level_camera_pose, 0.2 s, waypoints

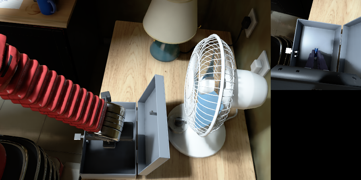R -44 763 315, -1 97 26, 100 1 0, 13. Camera 1544, 4 83 55, 100 -4 0
R489691329499597526600501500013

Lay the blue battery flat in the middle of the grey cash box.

R489691329499597526600501500031
